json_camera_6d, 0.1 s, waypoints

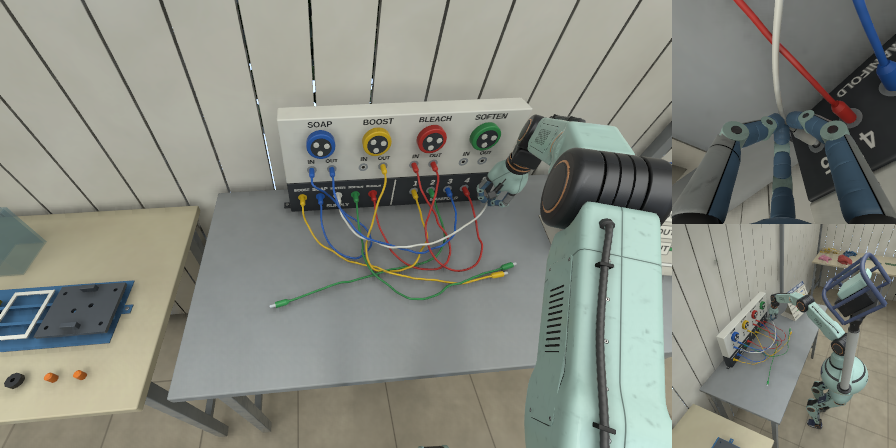R 446 -71 876, -1 48 88, -27 -84 46, 1, tips 0 -8 147, 10 6 147, -6 0 147. Base. Head -6 49. Camera 676, 0 -66 -75
{"arm": {"position": [0.446, -0.071, 0.876], "rotation": [-0.963, 0.231, -0.139, -0.269, -0.845, 0.463], "gripper": 0.001, "thumb": [0.000, -0.008, 0.147], "index": [0.010, 0.006, 0.147], "middle": [-0.006, 0.000, 0.147]}, "base": [0.000, 0.000, 0.000], "head": [-0.102, 0.851]}

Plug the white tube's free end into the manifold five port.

{"arm": {"position": [0.445, -0.077, 0.882], "rotation": [-0.960, 0.239, -0.144, -0.279, -0.842, 0.462], "gripper": 0.006, "thumb": [0.000, 0.006, 0.138], "index": [-0.009, -0.005, 0.135], "middle": [0.013, -0.008, 0.134]}, "base": [0.000, -0.001, 0.000], "head": [-0.117, 0.848]}
